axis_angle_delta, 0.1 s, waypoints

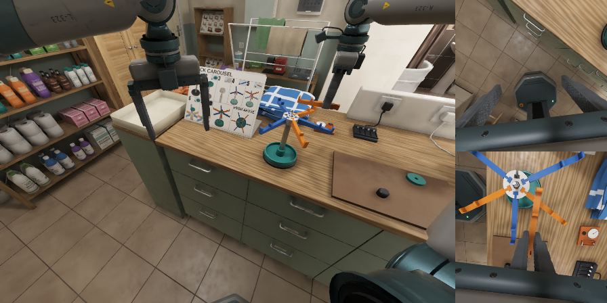R 558 -521 265, -1 -1 -100, 71 -70 0, 11. L 522 -17 285, 0 0 -100, 0 -100 0, 128. Base. Camera 135 -27 541, 71 -22 -67, -30 -96 0

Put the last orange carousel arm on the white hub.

right position: 4.6 8.0 0.0; rotation: 0.18 -0.15 -0.97 3.2; gripper: 0.0
left position: 0.0 0.0 0.0; rotation: -0.94 -0.34 -0.07 0.1
base: 0.0 0.0 0.0
